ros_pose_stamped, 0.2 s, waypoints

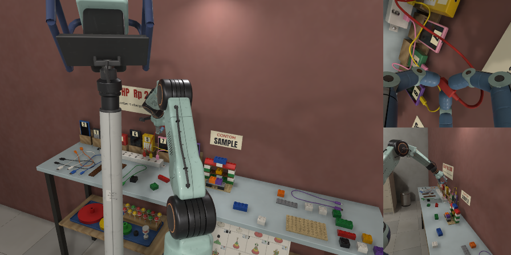R 661 241 259, 70 -4 -71, 68 -26 69, 14, tips 0 -20 133, 11 4 130, -12 5 130. Base. Camera -644 -75 829, 91 12 -39, 14 -99 4
pose: {position: {x: 0.6609, y: 0.2413, z: 0.2593}, orientation: {x: 0.737, y: 0.558, z: 0.292, w: 0.245}}
gripper: {position: 0.0140}
thumb: {thumb_x: 0.0000, thumb_y: -0.0197, thumb_z: 0.1331}
index: {index_x: 0.0114, index_y: 0.0041, index_z: 0.1297}
middle: {middle_x: -0.0124, middle_y: 0.0046, middle_z: 0.1297}
base: {forward: 0.0000, left: 0.0000, turn_left: 0.000}

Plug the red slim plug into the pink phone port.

pose: {position: {x: 0.6940, y: 0.2421, z: 0.2378}, orientation: {x: 0.732, y: 0.551, z: 0.308, w: 0.259}}
gripper: {position: 0.0006}
thumb: {thumb_x: 0.0000, thumb_y: -0.0190, thumb_z: 0.1327}
index: {index_x: 0.0025, index_y: 0.0025, index_z: 0.1246}
middle: {middle_x: -0.0039, middle_y: 0.0026, middle_z: 0.1250}
